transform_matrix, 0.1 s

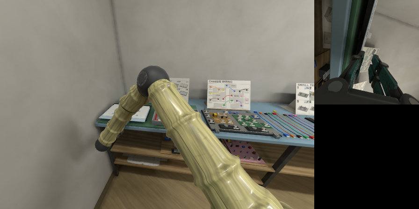R 823 144 65, 92 -39 -1, 1 0 100, 23. Base. Head -8 27. Camera 141 -13 543, 88 -12 -46, -13 -99 0
matrix: 0.391 0.008 0.920 0.823 0.920 0.005 -0.391 0.144 -0.008 1.000 -0.006 0.065; gripper: 0.023
base: 0.000 0.000 0.000
head: -0.135 0.477

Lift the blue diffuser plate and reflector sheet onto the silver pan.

matrix: 0.391 0.000 0.920 0.825 0.920 0.006 -0.391 0.145 -0.006 1.000 0.002 0.059
